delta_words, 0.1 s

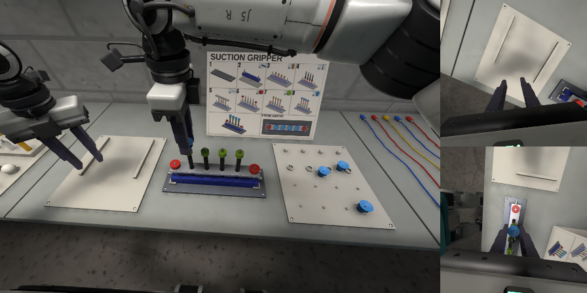R -81 285 272, 0 100 0, 6 0 100, 31. L -357 346 268, 0 100 0, 85 0 52, 38. Base. Head 3 47. Camera 444, 0 74 68, 100 0 0

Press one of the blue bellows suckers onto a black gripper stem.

R down 6 close 15 L right 0
